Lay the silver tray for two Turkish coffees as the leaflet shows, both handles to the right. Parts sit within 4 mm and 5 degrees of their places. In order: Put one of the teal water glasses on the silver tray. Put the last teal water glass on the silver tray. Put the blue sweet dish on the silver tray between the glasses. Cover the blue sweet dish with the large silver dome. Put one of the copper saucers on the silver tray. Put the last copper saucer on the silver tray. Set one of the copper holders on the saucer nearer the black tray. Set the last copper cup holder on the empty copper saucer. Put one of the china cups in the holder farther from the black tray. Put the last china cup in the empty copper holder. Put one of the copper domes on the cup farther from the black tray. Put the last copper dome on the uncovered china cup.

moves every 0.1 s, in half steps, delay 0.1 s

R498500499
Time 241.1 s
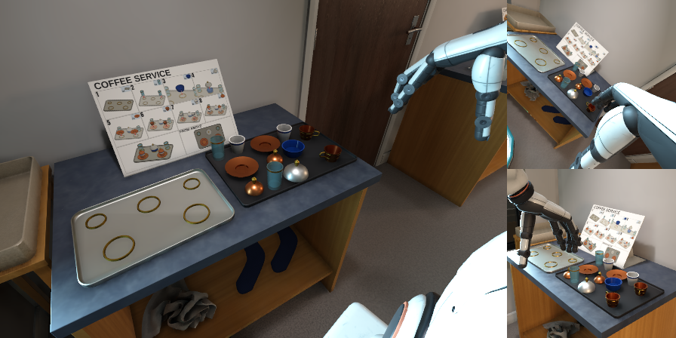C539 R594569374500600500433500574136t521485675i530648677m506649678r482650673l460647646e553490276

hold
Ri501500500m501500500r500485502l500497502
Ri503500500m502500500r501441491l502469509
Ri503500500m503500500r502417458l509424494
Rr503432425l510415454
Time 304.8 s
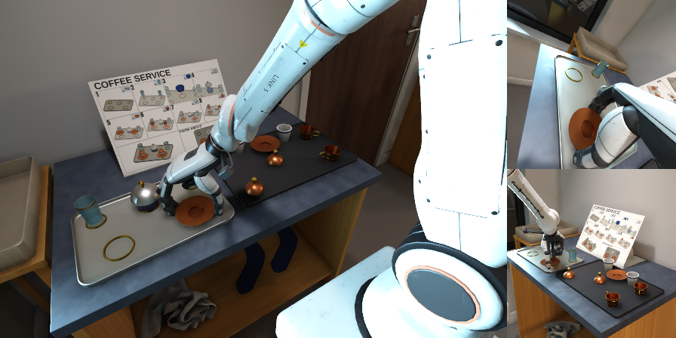C539 R460632373500600500401500510100t522504677i534625678m509626678r486561579l469560572e543495321

Rt500499500i500501500m500501500
R502500498t500499500i500501500m500501500
Rt500499500i500502500m500502500
Rt500498500i500503500m500502500
Rt500495500i500507500m500507500r500499502l500499502
Rt500494500i500507500m500507500
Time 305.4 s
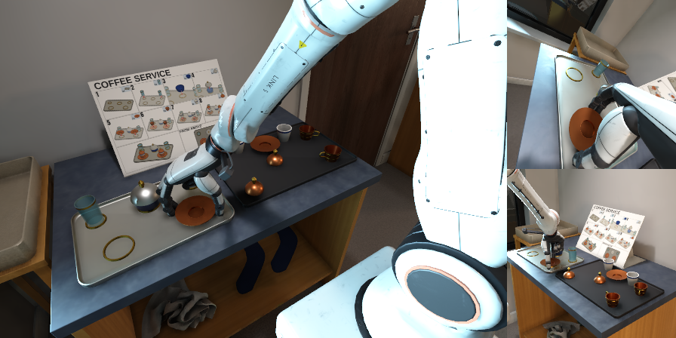C539 R461633373500600500401500510109t521500676i534630678m509630678r486561580l469559573e543495321

Rt500497500i500505500r500497508l501497507
Rr500498505l501499504
R500494500t500501500r500496506l501498507
R500480500r500498505l501499506
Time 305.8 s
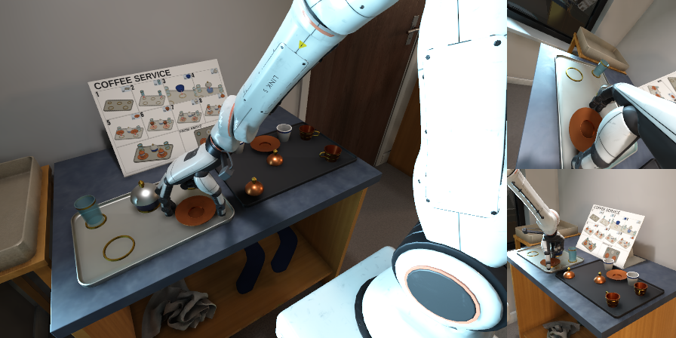C539 R460633373500600500401500510117t521497676i534635678m509635678r486557587l469557579e543495321

R502464500500502500500
R502446498502516500500r500500503
R502434498500532500500i500501500m500501500r500501502l500500501
R506438501500538500500t500498500i500503500m500503500r500501502
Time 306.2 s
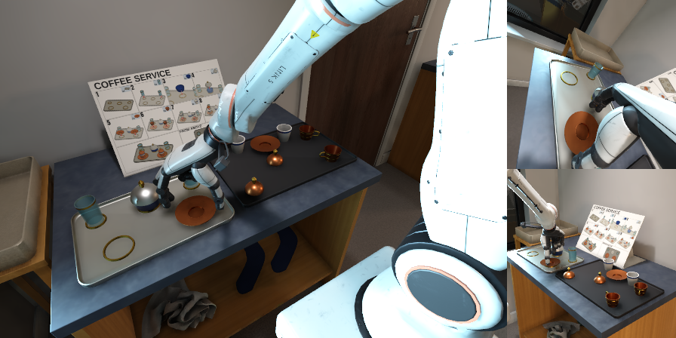C539 R461622373500600500402500522117t521497676i534636678m509635678r486556592l470556584e549492313

R511454508500534500500
R513466508500532500500
R514474511500532500500
R518480514500532500500
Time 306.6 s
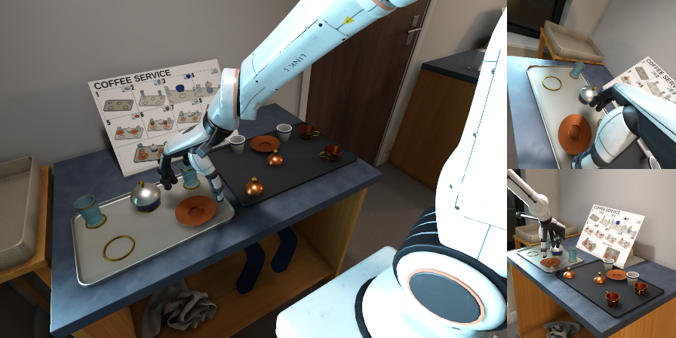C539 R463614375500600500411500546122t521495676i534638678m509638678r486557593l469556584e556490306

R523488519500530500500
R525490519502528498500
R525494519502528498500
R525498521500528500500
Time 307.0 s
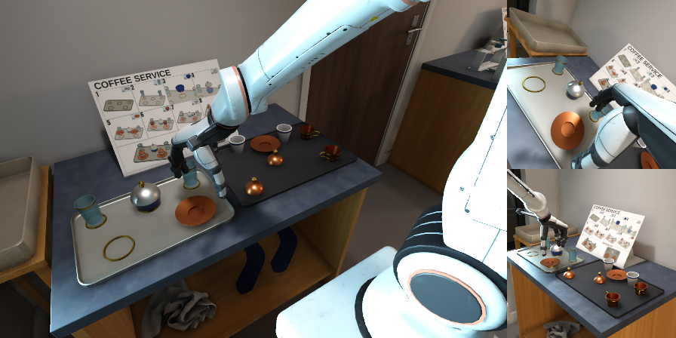C539 R467612379500600500422500562122t521495676i534638678m509638678r486557593l469556584e558490303

R526502523500530500500
R527502521500530498500
R526502523500532498500
R528502526500534498500
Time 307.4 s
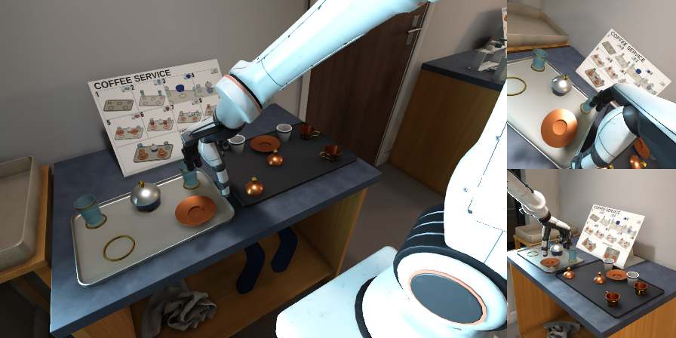C539 R472613383499600499438500578122t521495676i534638678m509638678r486557593l469556584e559490302

R529502528500536498500
R534502535500542498500
R539504542502550498500
R542504547502556498500
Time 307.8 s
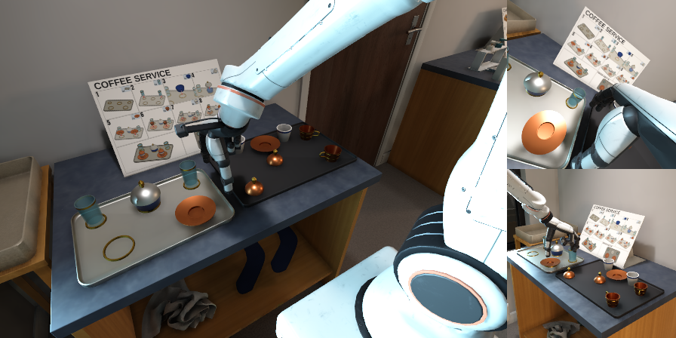C539 R478613390499600499463501593122t521495676i534638678m509638678r486557593l469556584e559490303

R542504547500556498500
R542504549501558496500
R540506548501558496500
R538506550501558496500
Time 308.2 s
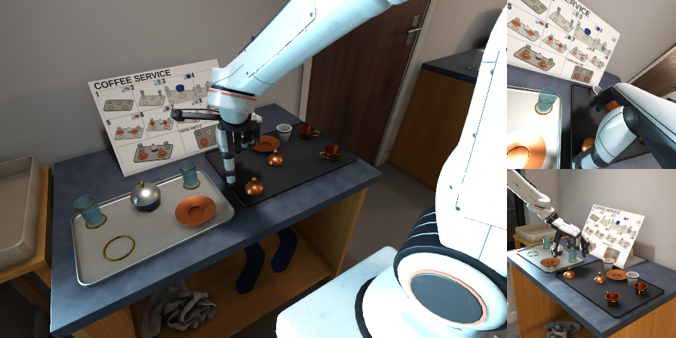C539 R487614400499600500505500600122t521495676i534638678m509638678r486557593l469556584e554491307

R538506550500556498500
R535506551500556498500
R535506553500556498500
R533506551500556498500
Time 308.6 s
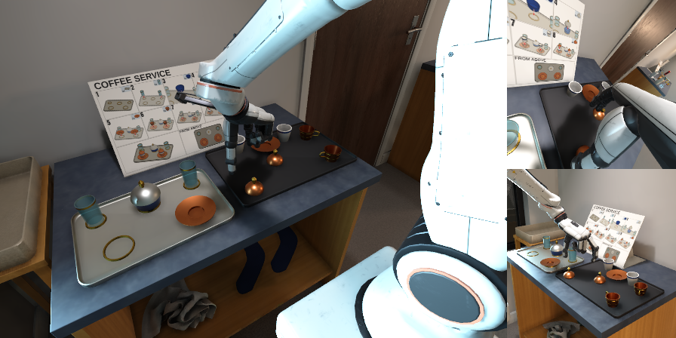C539 R494615411499600500546501589122t521495676i534638678m509638678r486557593l469556584e546494316

R531506553500556498500
R529506552500556498500
R529506554498556498500
R527504554498556498500
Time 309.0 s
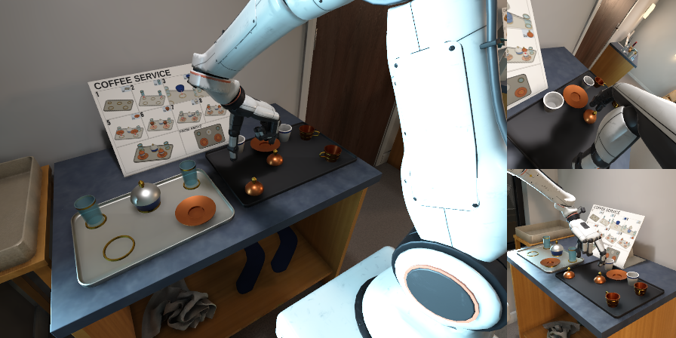C539 R500616423499600500578500562122t521495676i534638678m509638678r486557593l469556584e538499328

R525504553500556498500
R524506555500556498500
R522506555500554500500
R522504557500554500500
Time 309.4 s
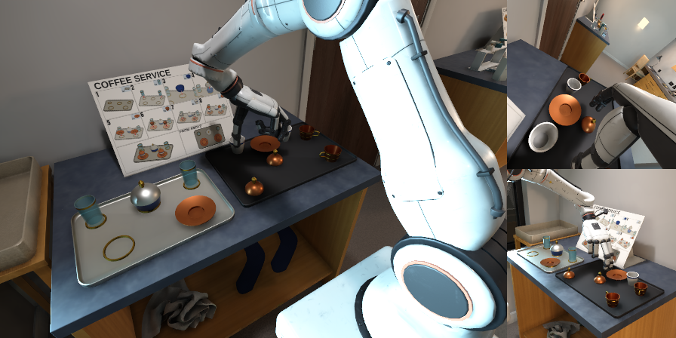C539 R505617437500600500598500519122t521495676i534638678m509638678r486557593l469556584e529513347

R520504557500554500500
R518506558500550500500
R518510558500544500500
R514514545500530500500
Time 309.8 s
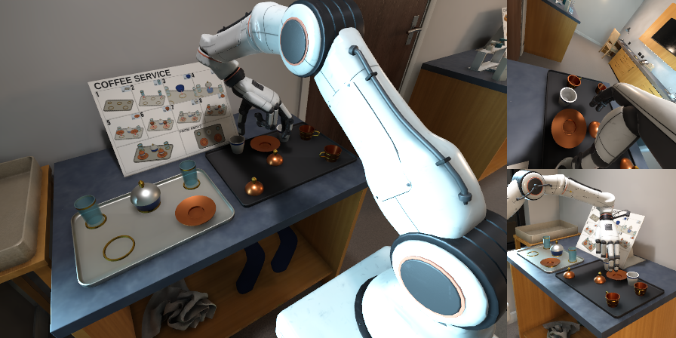C539 R509618449500600500598499481122t521495676i534638678m509638678r486557593l469556584e526532363

R509520530502516500500
R505514515502506500500
R503506505
hold
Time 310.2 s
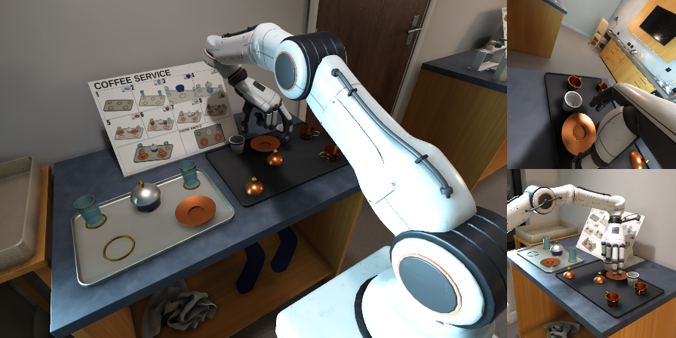C539 R510622454501600500596499473122t521495676i534638678m509638678r486557593l469556584e526540368

R500498498
hold
hold
R500512498
R500526498
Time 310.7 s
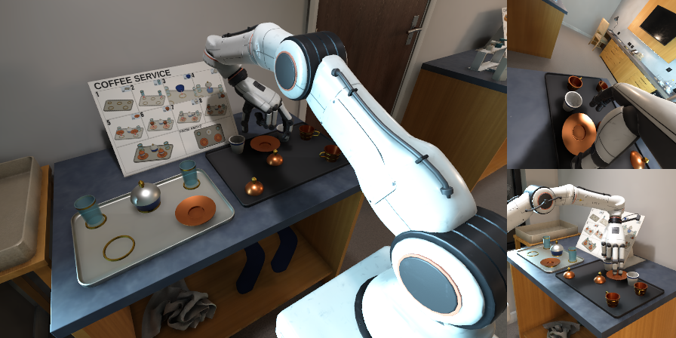C539 R510622454500600500596500473122t521495676i534638678m509638678r486557593l469556584e526540368

R502536498
R502536498
R502528498
R500520498t500504500i500497500m500497500
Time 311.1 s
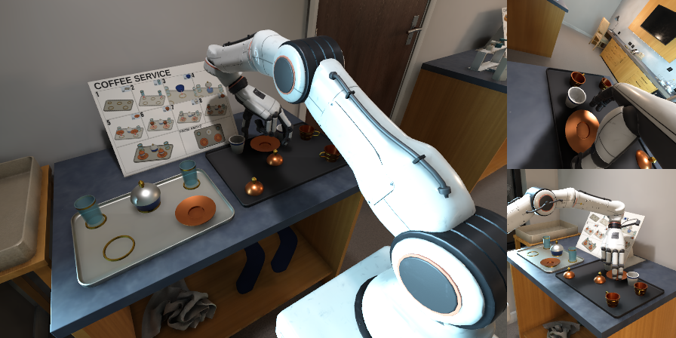C539 R510630453501600500596499473122t521495676i534638678m509638678r486557593l469556584e525543369

R500514498t500506500i500494500m500494500
R500510498t500506500
Rt500506500i500495500m500495500
R502500498t500506500i500494500m500495500
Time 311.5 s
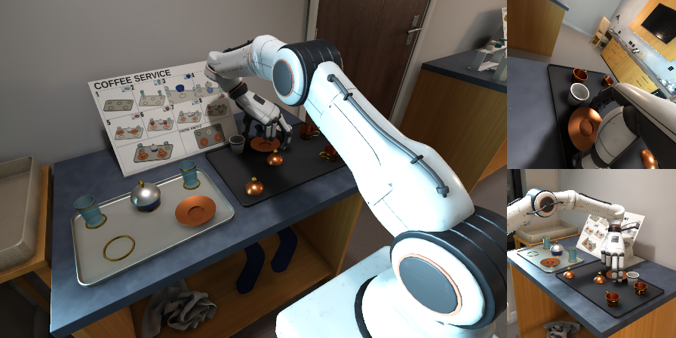C539 R510633453501600500596499473110t522501676i534633678m509632678r486557593l469556584e525544369

Rt500506500i500494500m500495500
Rt500501500i500499500m500495500
Rt500504500i500498500m500499500
Rt500511501i499495501m500497500r500501497l501500498
Rt500517501i499492501m500494500r500500496l501501496
Rt500517501m500493500r500500496
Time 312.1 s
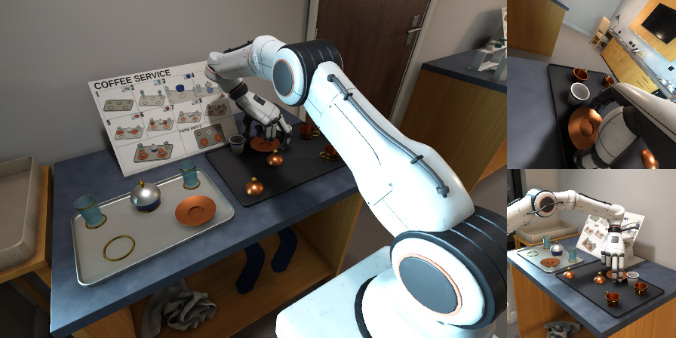C539 R510633453500600500596500473101t521506677i534629678m509629678r486557592l470556583e525543369

R500494498i499491500m500492500r500500496l501501496
R500480498r500500496l501501497
R499460496r500501496l501501497
R491434482t501516500r500501496l500501497
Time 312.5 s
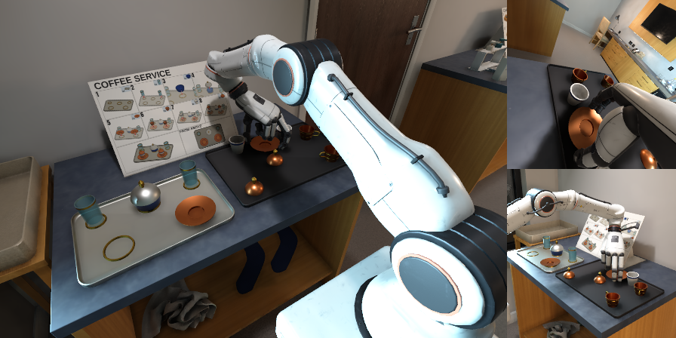C539 R510630453501600500596499473100t521506677i534628678m508628678r486557586l470557578e525542369

R482416464
R470418442r499501496l500501497
R459430423
R449448411r499501497l500501497
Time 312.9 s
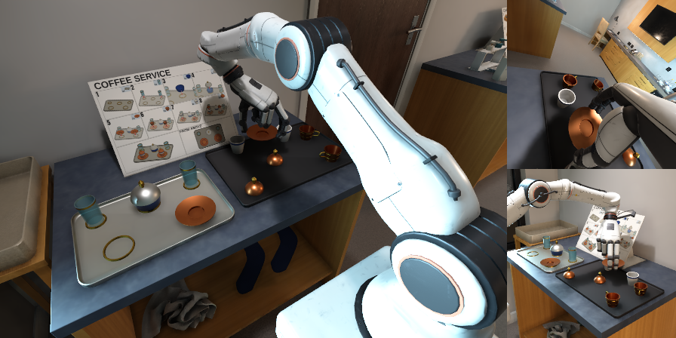C539 R506616447500600501596500473100t521506677i534628678m508628678r486558583l470558575e525532363

R446462407
R445476404r500502499
R445484402
R443492402
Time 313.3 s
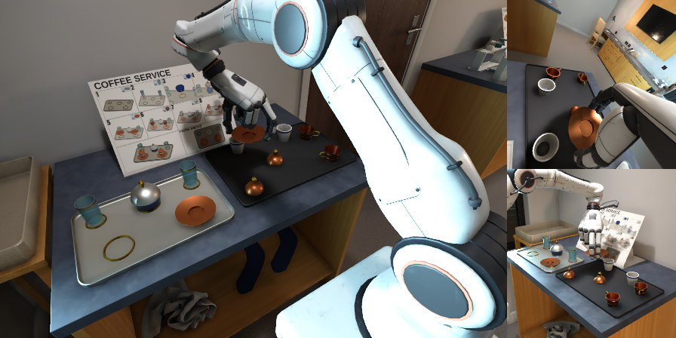C539 R493607425500600501596500473100t521506677i534628678m508628678r486560580l469560572e522518348

R443496404498500502500
R446500410498488502500
R452502420498474500500
R461504436498460500500
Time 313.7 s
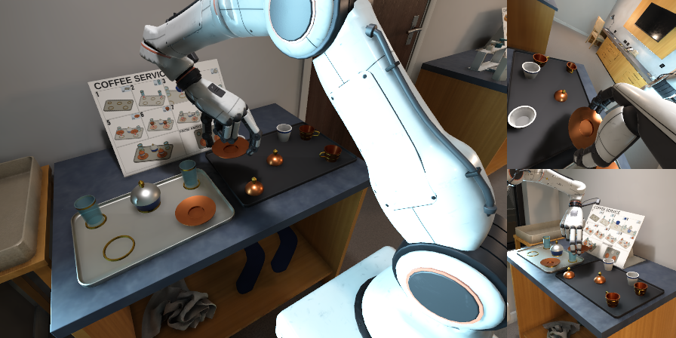C539 R481606405500600501598500480100t521506677i534628678m508628678r486560580l469560572e520512337

R467504447498448502500
R472502452498444502500
R472500454498442500500
R472502454500442500500
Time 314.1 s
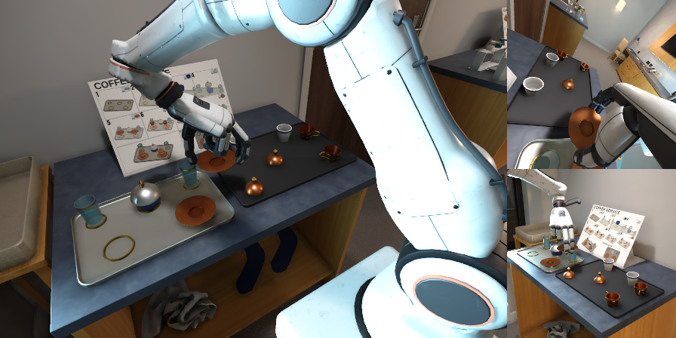C539 R474608395500600500599500513100t521506677i534628678m508628678r486560580l469560572e521507329

R472502454500444500500
R472502454500442500500
R472500456500442502500
R472502456500444502500
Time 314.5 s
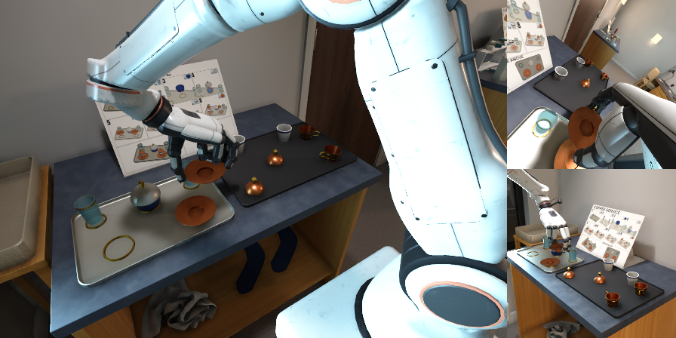C539 R467609384501600500581499559100t521506677i534628678m508628678r486560580l469560572e527500316

R470502454500444502500
R470502456500444500500
R472502456500444500500
R472502456500444502500
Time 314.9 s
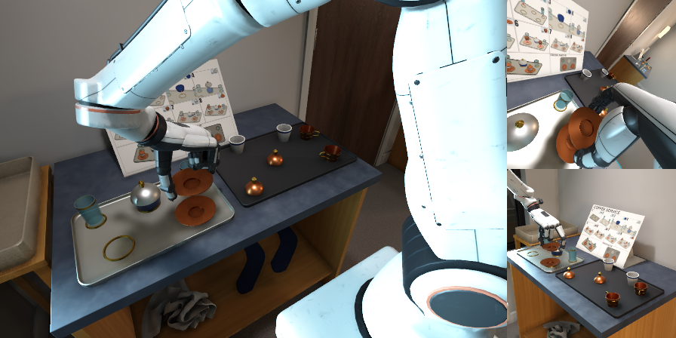C539 R460610375501600500553499585100t521506677i534628678m508628678r486560580l469560572e532497311

R469502458500444502500
R467502459500442502500
R467504459498444502500
R469504460498444502500
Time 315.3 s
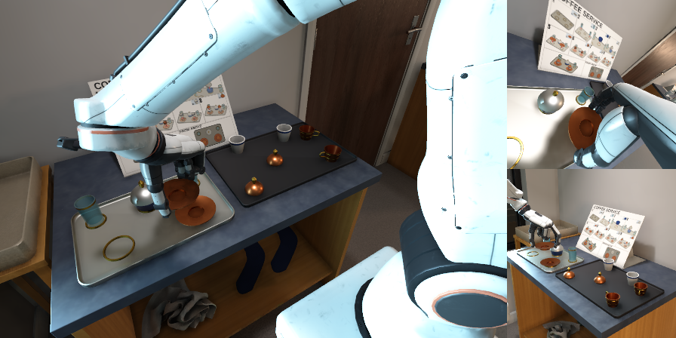C539 R453611366501600501512499599100t521506677i534628678m508628678r486560580l469560572e539494306

R467504461499444504500
R467504461499444504500
R464504463500444502500
R462504464500442502500
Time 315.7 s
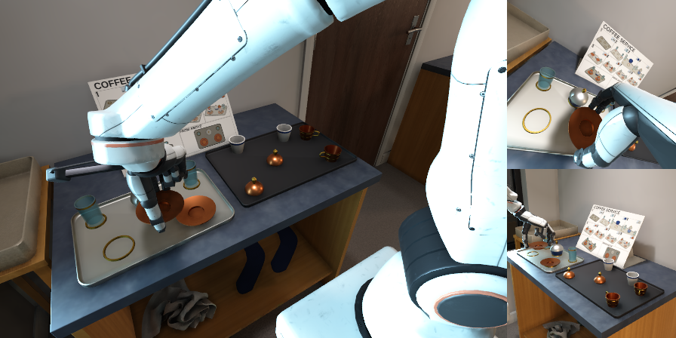C539 R444613356501600501464500593100t521506677i534628678m508628678r486560580l469560572e544492303

R462504466498442502500
R461506468497444504500
R462508473497446504500
R467506482498454502500
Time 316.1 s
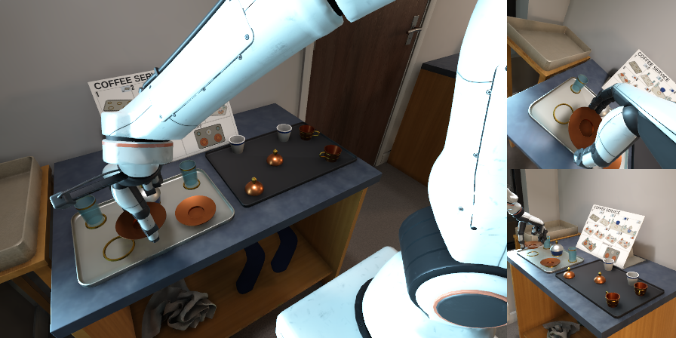C539 R436615348501600501428500569100t521506677i534628678m508628678r486560580l469560572e544492304

R473502491500466502500
R475502493499470504500
R479504494497472504500
R480506498498474502500
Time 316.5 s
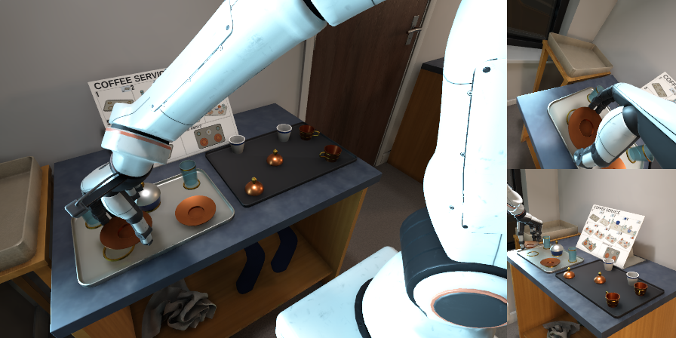C539 R430616345501600501413500549100t521506677i534628678m508628678r486560580l469560572e542493305

R480506500500478502500
R479506502500478502500
R484506501498478502500
R483510503498476502500
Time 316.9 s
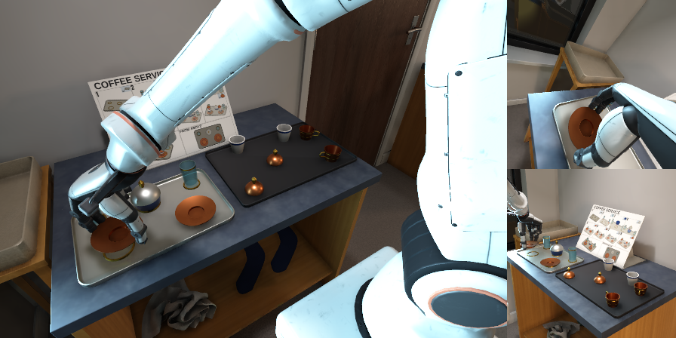C539 R425618345501600501405500532100t521506677i534628678m508628678r486560580l469560572e538494308

R482516507498476500500
R482522509498476500500
R482522509498474502500
R486522508500478502500
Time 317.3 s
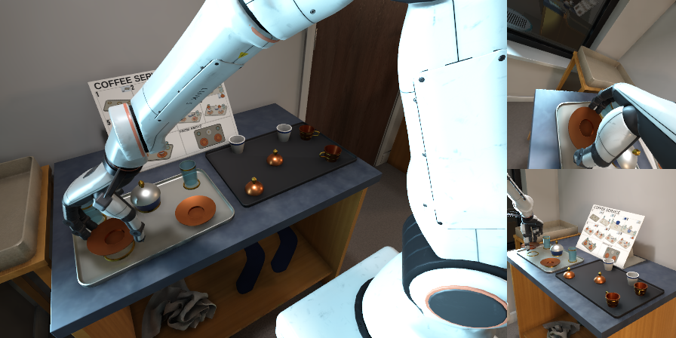C539 R421622346501600500401501513100t521506677i534628678m508628678r486560580l469560572e531497312

R493524507500486502500
R500520502
hold
R502496500500500502500
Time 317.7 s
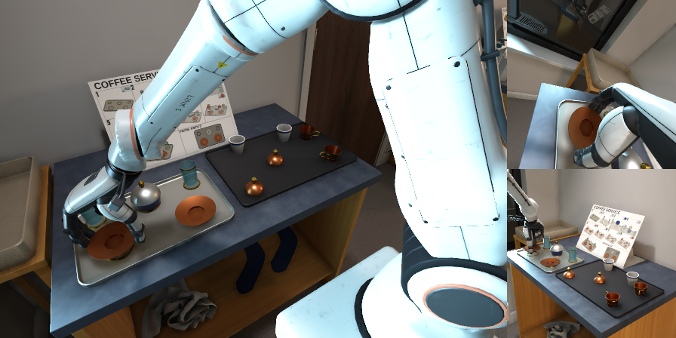C539 R419627347501600500400501501100t521506677i534628678m508628678r486560580l469560572e526500316

hold
hold
R502508500
R504520503
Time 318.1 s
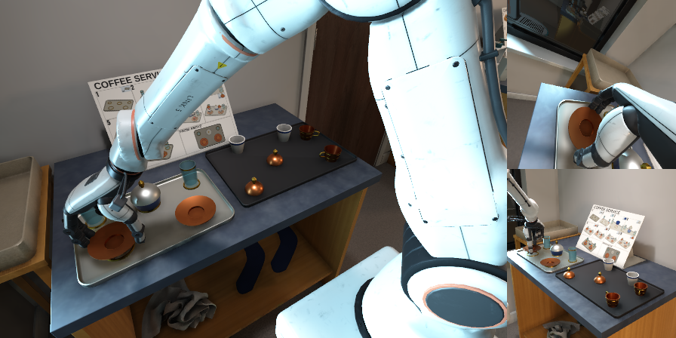C539 R419627347500600500400500501100t521506677i534628678m508628678r486560580l469560572e526500316

R504522501
R502516498
R502508498
R502504500
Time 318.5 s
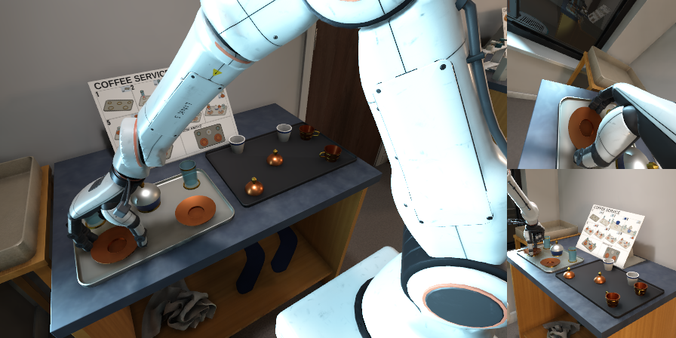C539 R419632347500600500400500501100t521506677i534628678m508628678r486560580l469560572e524502317

hold
R502500498
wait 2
Rt500512500i500494501m500495500r500501499
Rt500504500i500498500m500498500
Rt500499500i500501500m500501500r500499500
Rt500499500i500501500m500501500r500499500
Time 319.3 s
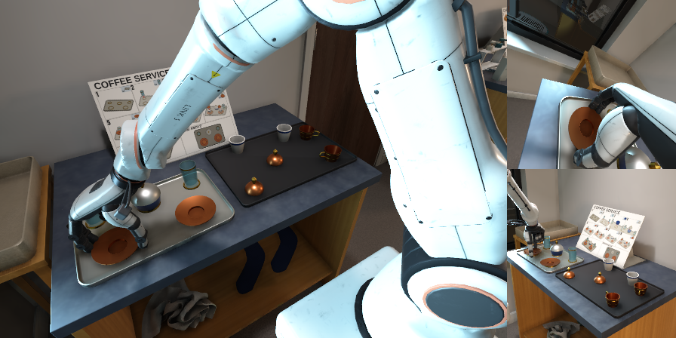C539 R419632347500600500400500501104t521504677i534629678m508629678r486560580l469560572e524502317

Rt500499500i500502500m500502500
Rt500498500i500502500m500502500
Rt500494500i500506500m500506500r500500502l500499502
R502498500r500499505
Rl501497507
Rm501501500r500498509l501498504
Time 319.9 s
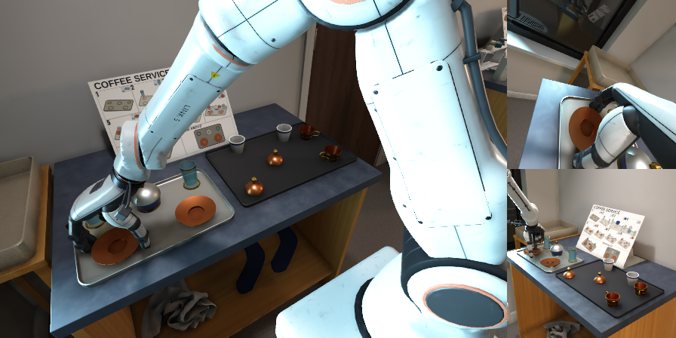C539 R419633347500600500400500501116t521498677i534635678m508635678r486559583l469558574e524502317

R502494500l501498507
R504480501r500499506l501499506
R507464503
R528450515500504500500r500500503
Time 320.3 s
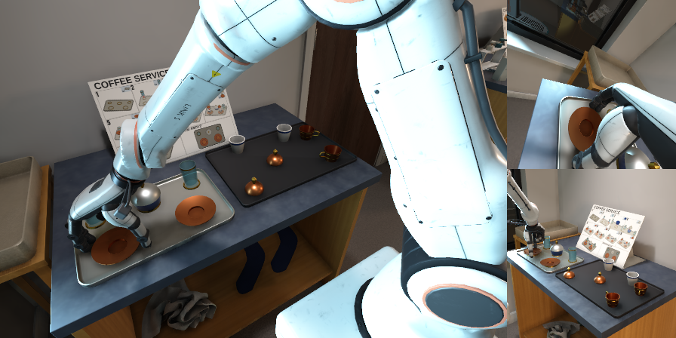C539 R419630347500600500400500501116t521498677i534636678m509635678r486557592l470555583e526501316

R553444530500508500500t500503500i500497500m500497500l500500501
R573452544500514500500t500508500i500491500m500492500
R584468552498520500500t500512500i500488500m500488500
R589484557498522498500t500511500i500488500m500488500
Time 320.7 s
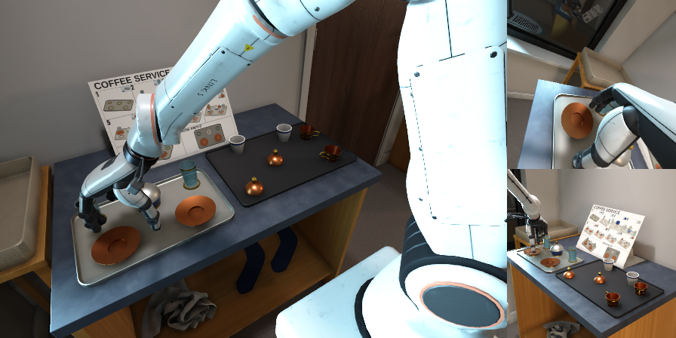C539 R431620355499600500400499509105t521503677i534629678m509630678r486557594l470555584e539495314

R593492560500522498500t500511500i500488500m500488500
R590496562500522498500t500510500i500489500m500489500
R590498564500522498500t500508500i500495500m500495500
R590498564500522498500t500503500i500497500m500496500
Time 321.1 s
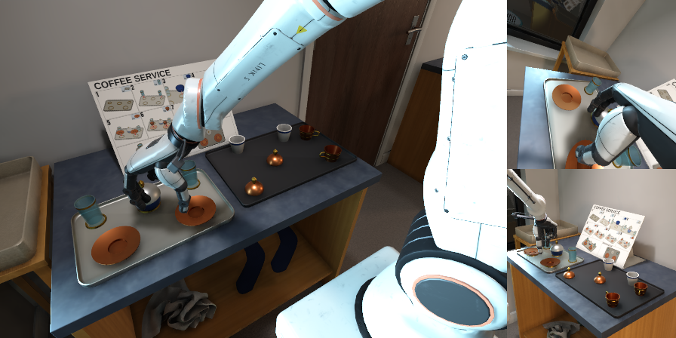C539 R447618366499600500403499524078t521516677i534615678m509616678r486557594l470555584e547493312

R590500564501522496500t500502500
R588500565501522496500t500502500i500497500m500497500r499500499
R587500569500522498500t500501500i500499500m500499500r499500500
R587500569500522498500
